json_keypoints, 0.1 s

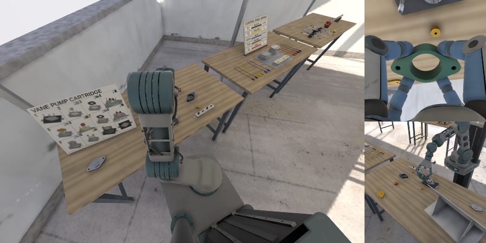R 562 23 134, 40 2 -91, 66 68 31, 59, tips 0 -38 157, 39 0 157, 0 40 157, -39 0 157. Base. Camera 4 134 719, 51 -23 -83, -41 -91 0
{"arm": {"points": [514.0, 20.3, 243.8, 536.3, -4.3, 121.9, 588.5, 49.4, 146.0], "thumb": [0.0, -38.1, 157.1], "index": [39.0, 0.0, 157.2], "middle": [0.0, 39.5, 157.4], "ring": [-38.6, 0.0, 157.2]}, "base": [0.0, 0.0, 0.000]}

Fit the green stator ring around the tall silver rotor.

{"arm": {"points": [500.6, 31.1, 266.4, 493.4, 6.1, 145.0, 531.5, 57.0, 148.9], "thumb": [0.0, -21.7, 151.9], "index": [13.0, 0.0, 147.3], "middle": [0.0, 12.6, 147.5], "ring": [-13.4, 0.0, 147.4]}}
